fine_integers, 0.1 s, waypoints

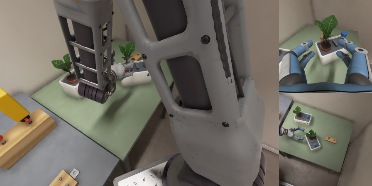R 795 70 176, 81 -48 -34, -51 -86 1, 66, tips 18 -41 146, 18 41 147, -18 40 147, -18 -41 147. Base. Camera 300 163 539, 62 -23 -75, -34 -94 0
79482,7019,17588,22669,-6179,15791,6595,1843,-4077,14636,1842,4118,14657,-1842,4018,14660,-1842,-4123,14708,0,0,0

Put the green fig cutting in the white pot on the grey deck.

76353,8889,20601,22731,-6076,15827,6555,1844,-4055,14637,1842,4087,14654,-1842,3996,14652,-1842,-4120,14720,-9,-2,-5
